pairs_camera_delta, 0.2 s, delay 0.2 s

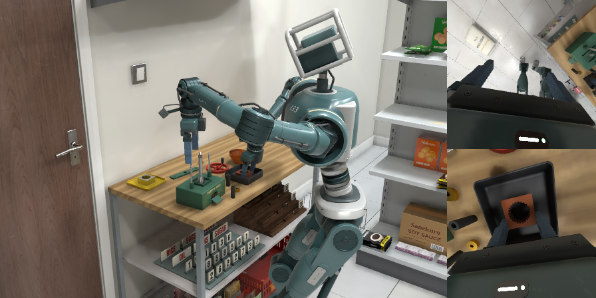R 108 108 2178, -20 85 49, 61 -28 74, 56. L -100 11 1521, 0 94 35, 11 -35 93, 110. Base. Camera 904, 0 -93 -35

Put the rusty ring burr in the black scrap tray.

R: position x=+0 y=+2 z=+1 rotation rx=+0.1 ry=+0.0 rz=+0.1 grip=+18 | L: position x=+0 y=+0 z=+0
